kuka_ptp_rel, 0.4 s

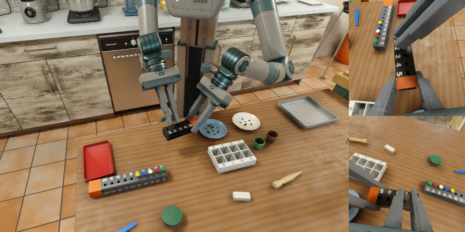R joints 26 -10 -21 101 14 -89 164, 672 82 146, 49 46 -74, 69 -72 1, 13. L joints 27 28 -30 111 -136 82 -5, 626 137 98, 40 -41 -82, -72 -69 0, 40. Torso joints 818. Camera 1183 239 608, -74 -22 -64, -29 96 1

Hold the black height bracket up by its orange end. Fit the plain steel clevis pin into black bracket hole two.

R: PTP_REL {A1 -0.76, A2 0.08, A3 0.05, A4 -0.86, A5 -0.14, A6 1.49, A7 -0.58}
R: GRIP(12.1)
L: GRIP(29.3)
